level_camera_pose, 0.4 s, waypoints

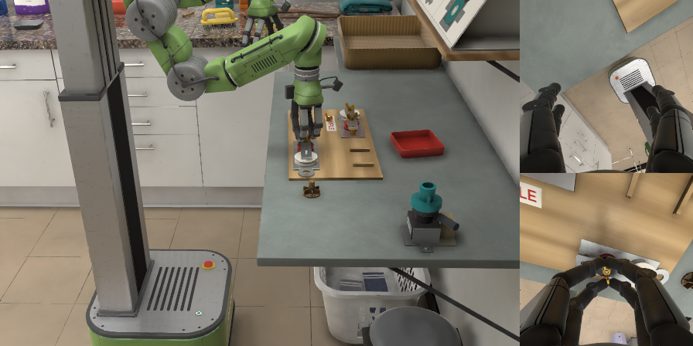R 96 670 1423, -1 100 0, 27 0 -96, 0, tips 18 -9 146, 18 5 145, -18 10 147, -18 -4 146. L -4 559 1811, 0 100 -2, -57 -2 -82, 126, tips 18 74 147, 18 -74 147, -18 -74 147, -18 74 147. Base. Camera 726, -1 48 88, 100 3 0
R524668606499600500527500404000t500500500i500500500m500500500r500500500 L499640703500600498443498418126t500500500i500500500m500500500r500500500 B500500500

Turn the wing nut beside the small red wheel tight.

R524668606499600500537500407002t500499500i500502500m500502500r500499500
